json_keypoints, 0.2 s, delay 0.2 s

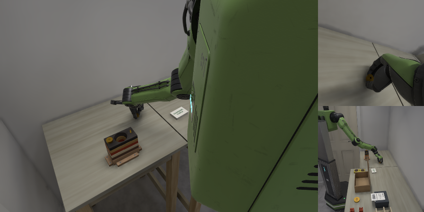R 336 -600 15, -1 -1 -100, -5 -100 1, 18, tips 16 32 123, 23 65 125, 6 65 125, -10 41 59. Base. Camera 155 163 686, 6 -78 -62, -100 -6 -2
{"arm": {"points": [336.4, -599.3, 134.6, 336.5, -581.0, 14.5, 334.8, -618.9, 14.7], "thumb": [15.5, 32.4, 123.5], "index": [23.4, 65.2, 124.8], "middle": [6.4, 65.4, 124.8], "ring": [-9.9, 40.6, 59.4]}, "base": [0.0, 0.0, 0.000]}

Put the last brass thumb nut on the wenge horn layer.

{"arm": {"points": [335.9, -599.0, 137.3, 336.2, -588.9, 17.2, 335.2, -611.9, 17.5], "thumb": [16.5, 41.4, 120.4], "index": [23.4, 60.2, 123.8], "middle": [5.8, 60.3, 122.7], "ring": [-10.0, 42.4, 55.8]}}
